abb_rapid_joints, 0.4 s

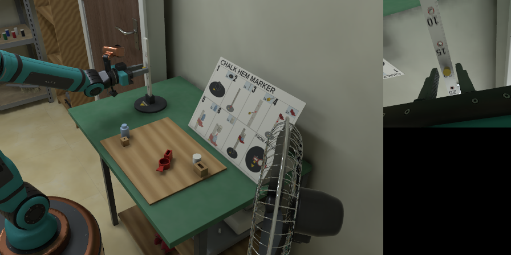R joints -20 -16 137 32 -35 -26, 638 137 982, 100 4 0, -4 100 1, 34. Camera 75 -1102 1611, 45 69 -56, 84 -54 0
MoveAbsJ [-19.8,-15.9,136.6,31.7,-34.9,-26.5], vmax, fine, tool0;
g_MoveTo 33.5;

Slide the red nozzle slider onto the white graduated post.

MoveAbsJ [-21.1,-20.2,139.5,35.2,-33.9,-30.6], vmax, fine, tool0;
g_MoveTo 36.1;
